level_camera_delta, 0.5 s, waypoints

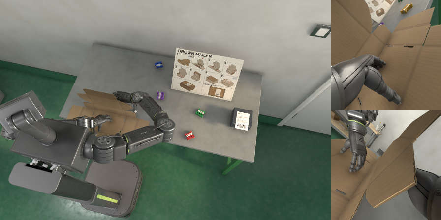R -302 1351 661, -24 97 9, -91 -25 33, 24, tips 44 88 63, 22 121 81, 4 129 86, -15 122 82, -33 101 74. L -431 1442 549, 0 100 -1, -69 -1 -72, 81, tips 13 11 103, 18 -89 104, 3 -90 105, -11 -90 102, -24 -88 86. Base. Camera 2237, -2 91 41, 100 3 0

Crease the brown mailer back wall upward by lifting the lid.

R513499496497498493501t504499499i500501499r500501500l499502498 L499506499498500502500t500500500i500500500m502502502 B500500500
